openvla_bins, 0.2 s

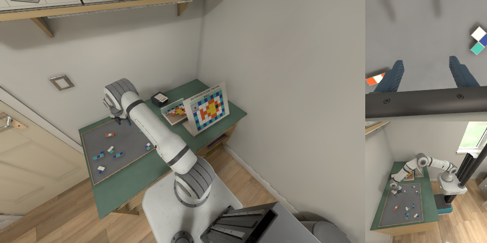R -446 18 936, 1 63 78, 100 6 -6, 73. Base. Head -36 51. Camera 827, 0 -63 -78

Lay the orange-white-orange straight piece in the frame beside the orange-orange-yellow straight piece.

86 142 119 128 114 112 169 128 128 128 128 128
